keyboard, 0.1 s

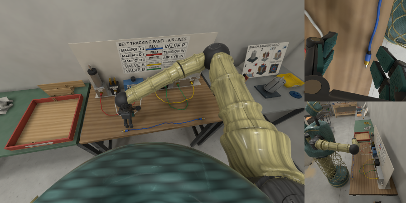R -152 703 369, 0 100 1, -1 1 -100, 72. Base. Head -3 53. Camera 784, 0 80 60, 100 0 0

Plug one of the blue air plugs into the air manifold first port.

> a6 f6 s11 q3
